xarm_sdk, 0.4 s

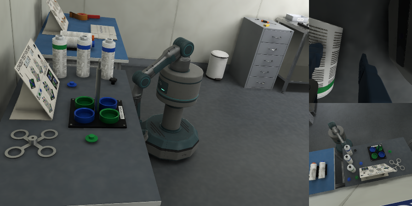R 354 43 83, -6 3 -100, -88 47 6, 88. Base. Camera 1336 1725 1584, -48 -74 -48, -87 48 15
arm.set_servo_cartesian([354.5, 42.7, 83.3, 176.3, -0.1, -117.9])
arm.set_gripper_position(829)
base.move(0.0, 0.0, 0.0)

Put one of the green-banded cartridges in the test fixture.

arm.set_servo_cartesian([351.3, 42.1, 85.9, 176.7, -0.3, -117.4])
